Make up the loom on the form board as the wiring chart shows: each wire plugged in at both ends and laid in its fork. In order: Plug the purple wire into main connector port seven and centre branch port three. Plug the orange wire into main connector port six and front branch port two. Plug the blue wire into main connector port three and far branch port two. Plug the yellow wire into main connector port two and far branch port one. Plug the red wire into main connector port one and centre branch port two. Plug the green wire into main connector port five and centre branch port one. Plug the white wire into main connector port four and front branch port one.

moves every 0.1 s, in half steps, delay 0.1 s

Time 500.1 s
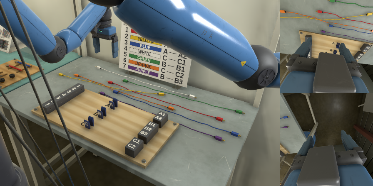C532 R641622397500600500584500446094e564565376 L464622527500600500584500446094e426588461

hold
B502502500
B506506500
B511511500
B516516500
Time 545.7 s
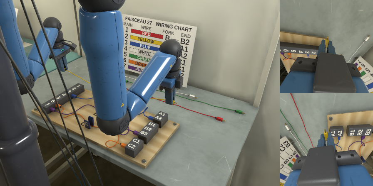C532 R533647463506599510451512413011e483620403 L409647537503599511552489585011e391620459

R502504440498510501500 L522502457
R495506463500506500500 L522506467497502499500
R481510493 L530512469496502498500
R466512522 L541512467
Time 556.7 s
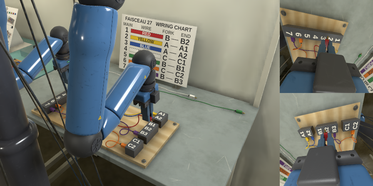C532 R507649444506600501445504416011e470615375 L426649513500599510554492584011e382619448

R456538528502500506500 L575538516493502497500
R474558519500500504500 L544558510492500498500
R490568506499500506500 L517566504492500498500
R497556499499500506500 L501556502493500500500
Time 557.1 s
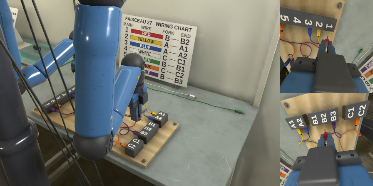C532 R499659449502600500446502416011e473615374 L439659515500600505554496584011e387620455

R499536498499500503500 L497536499491500501500
R502518499 L497516502
R505504497 L495504503
hold
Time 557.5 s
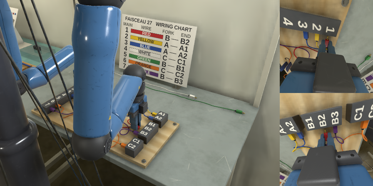C532 R499666449500600500446500416011e472615374 L439666516500600500555500584011e388620456

hold
R500500500
hold
hold
R502500499 L498500501
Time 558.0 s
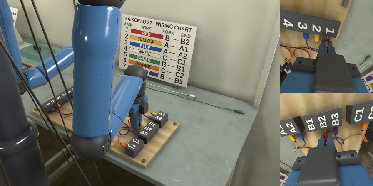C532 R499666448501600500446500416011e472615374 L438666516500600500555500584011e388620455

R503500498499500503500 L497500502
R506498494 L493500504
R507498493 L492500505
R508500495 L492500505
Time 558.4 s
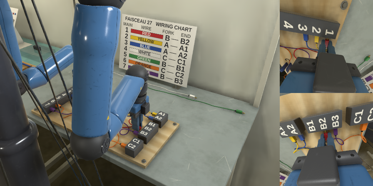C532 R501666447499600500446499416011e471615374 L437666517500600500555500584011e388620455

R508500495 L490500506
R510500494 L488500508
R512500492 L487500509501498502500
R512500492 L487500509
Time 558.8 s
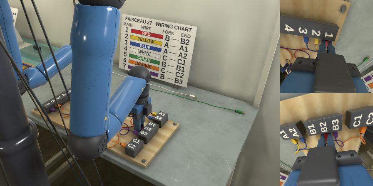C532 R502666446498600500446499416011e469615374 L436666518501600500554500584011e388620455

R513500491 L485500510
R512500492
hold
hold
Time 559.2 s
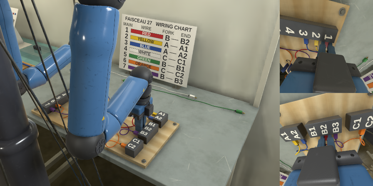C532 R503666446498600501446499416011e468615374 L435666518501600500554500584011e388620455

R502500499498500497510 L497500502502500503510
R500500500498500497509 L500500500502500503509
R498500501 L502500499
hold
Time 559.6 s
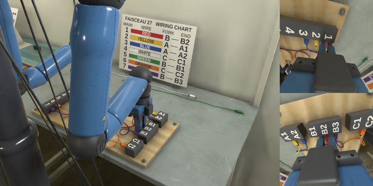C532 R503666446499600500446499416021e469615374 L435666518500600500554500584014e388620455

hold
hold
hold
hold
R500480500502500499500 L500480500
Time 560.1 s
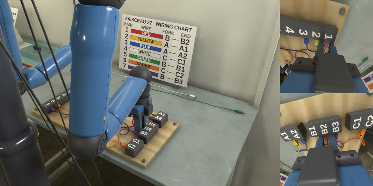C532 R503666446500600500446499416020e469615374 L435666518500600500554500584020e388620455

R503460501503500498500 L500462500
R515452505503500498500 L505452504501500497500
R530452509 L510452508
R552468519502500499500 L516468514502498499500
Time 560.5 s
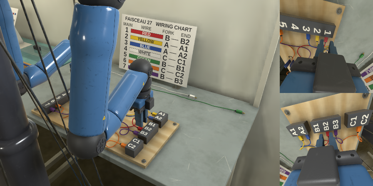C532 R505658446501600502446502416020e469615375 L436658519501600501554499584020e389620456

R574488526503500498500 L522488519
R589498531503498498500 L526498522
R594500532 L530500524
R599500532501498497500 L531500523500498500500
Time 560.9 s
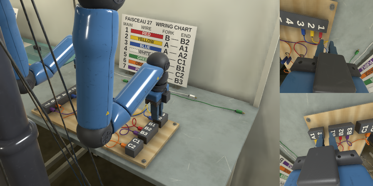C532 R525655453501600504447504415020e474619392 L442655524501600501553498584020e394620463

R599500532502498496500 L531500523
R599502532 L532500524
R597502533502498496500 L533502526498498501500
R598502534 L538504530
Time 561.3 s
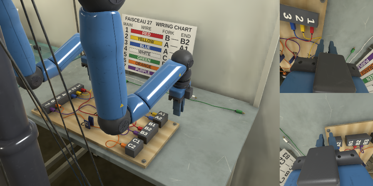C532 R546655460503600506448506415020e487620406 L449655529500600501552499585020e400619470

R598504534503498498500 L542504535
R597506533503498498500 L545506537500498500500
R597508533503498498500 L548506538
R597508533503498498500 L547506536500498500500
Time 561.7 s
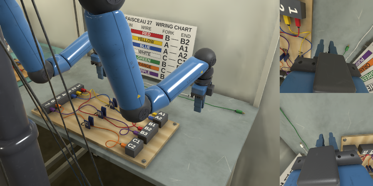C532 R566657467503600507449508414020e499617415 L458657536500600500551500586020e406617476

R597508533502498496500 L548508538
R597508533504498495500 L549508540500498500500
R597508533 L549506540
R597508533503500498500 L548506538502498499500
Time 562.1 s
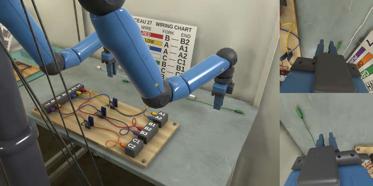C532 R587659474505599510451511414020e516611424 L469658545499600500550500587020e415613485

R594506532503498498500 L545508537
R582506528502498496500 L540506533499498498500
R568504525504500495500 L534504528
R550504518505500497500 L525502520502498499500
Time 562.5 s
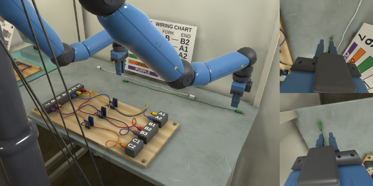C532 R607661480506599511452513413020e533598432 L478660553500600499549501587020e423607494

R531502511 L515500512
R513500506 L507500503
L503498501500500500500
L500498500
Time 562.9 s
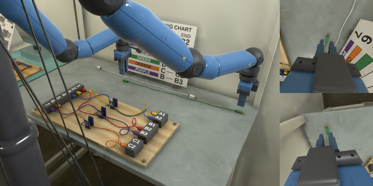C532 R613661482507599513452515414020e541590435 L482661555500600500548500588020e427604497

hold
R498502501502500499500 L500502500
R497512502 L504514500
R496526505502502499500 L508530497
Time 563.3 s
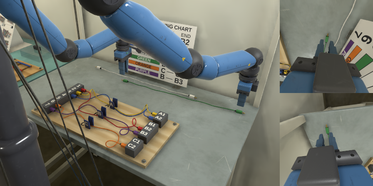C532 R613662483507599514452516414020e540590435 L482662555500600500548500588020e427604497

R497538507 L512542497
R497544507502502499500 L512548497
R498536504 L508540497
R498526501502500499500 L502526499
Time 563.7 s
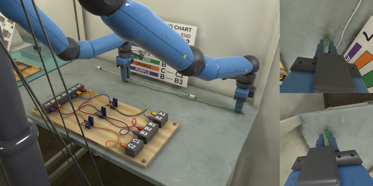C532 R612671484508599515451517415020e542588437 L484672554499600500548501588020e429603498

R500514500 L500512500
R502506499 L498506501
L500502500
hold
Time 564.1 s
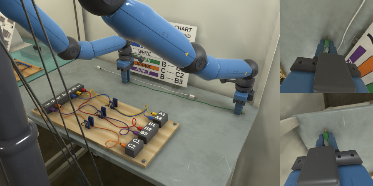C532 R612673484508598515451517415020e543586437 L484674555500600500548500588020e429603498

R497500499500500500480 L500500500500500500480
hold
R500500500
hold
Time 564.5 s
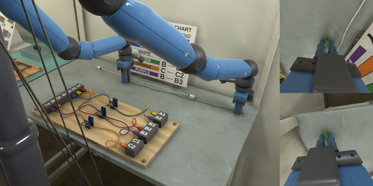C532 R612673484508598515451517415012e543587437 L484674555500600500548500588018e429603498

hold
hold
hold
hold
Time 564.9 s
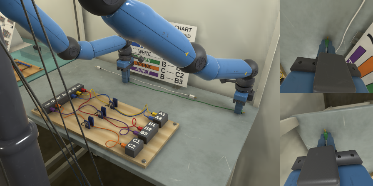C532 R612673484508598515451517415011e543586437 L484674555500600500548500588011e429603498

R499482498499500498500 L499480498
R496462498497500499500 L496458498
R486444493 L486442493499502503500
R472436482498502501500 L471436485
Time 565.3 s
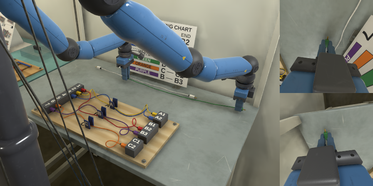C532 R611666483509599514451517414011e538592435 L483666554499600500549500587011e427604497

R446446468496502500500 L451446475
R427462457 L432462465501500502500
R417474451497502502500 L421474458502502503500
R413476449497502502500 L417476456502502503500
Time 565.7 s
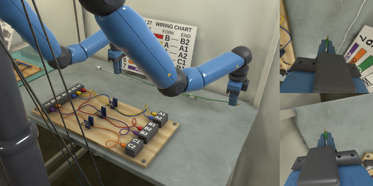C532 R599657476509599512450515415011e528603429 L472657548499600501549500587011e421609491

R410476448 L415476457504502500500
R412478447496502500500 L416478459506502498500
R413480449 L418478457508502497500
R411480450496502500500 L417480456509502496500
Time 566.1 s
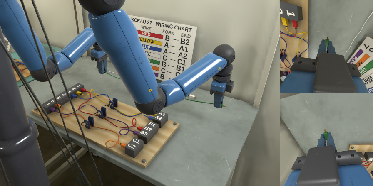C532 R580652465510599510449514415011e511614419 L454652539500600505551495586011e407617479

R410482448496502500500 L417484456508502497500
R410486448496502500500 L415486457506502498500
R412492447496500500500 L415490457
R412498447496500500500 L415496457502500503500
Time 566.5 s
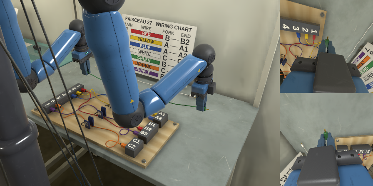C532 R558648452510599507448511415011e490620407 L433648528503599511552489585011e391620459

R410500448496502500500 L415500457500502504500
R410500448494502499500 L417500456499502506500
R412502447494502502500 L417500456496502505500
R415502450495502503500 L421500458494502506500
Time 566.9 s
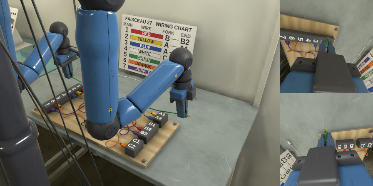C532 R538648441511599503447509416011e472619394 L414647518500599511553491584011e384618444

R428502458495502503500 L434500464494500506500
R442502468495500503500 L448502471496500505500
R454506487499500506500 L476508477495502503500
R458512505503500505500 L504512476494502502500
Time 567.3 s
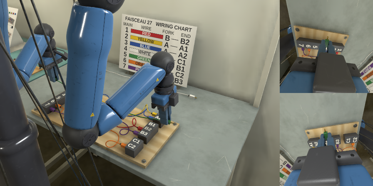C532 R524648434508600501446505416011e462616384 L403648511498600507554495584011e384616435

R455512529503500505500 L528510463493500500500
R448508548503500505500 L545508448493500497500
R443502563 L556502436495500496500
R440500569502500503500 L561498428
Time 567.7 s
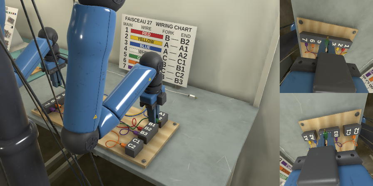C532 R514650441506600502446505416011e464615379 L411650502498600503554499584011e379615432

R445516566502500506500 L554516432496500498500
R456540554 L542542447
R474558533499500506500 L527560471
R491564513 L511566488498500497500
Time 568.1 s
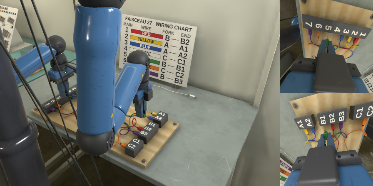C532 R503656454504600502446504416011e474617380 L421656489498600502555500584011e366612434

R499552503498500504500 L502554496
R502534499498500504500 L499534498499500498500
R503516498 L498516501
R503504498 L497506502
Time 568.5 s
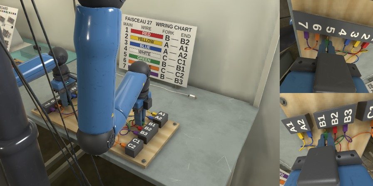C532 R503666454500600501446501416011e474617380 L421666489500600500554500584011e364612433

R503500498 L497500502
hold
R500500500
hold
hold
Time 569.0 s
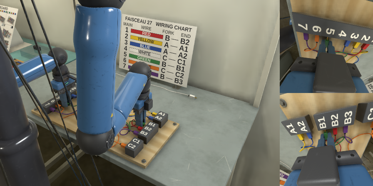C532 R504666454500600501446501416011e473617380 L421666489500600500555500584011e364612433

R502498499 L499500503
R504498500498500501500 L498498504500498500500
R505498497 L496498505
R507498496 L492500505
R508500495 L492500505
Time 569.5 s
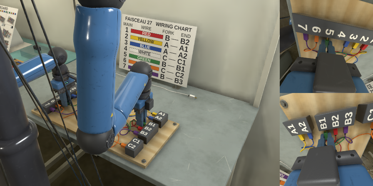C532 R504666454500600500446500416011e473617381 L420666490500600500554500584011e365612433

R512500492 L490498506
R515500490 L490500506
R519500488498500497500 L490500506501500502500
R522502486 L488500508
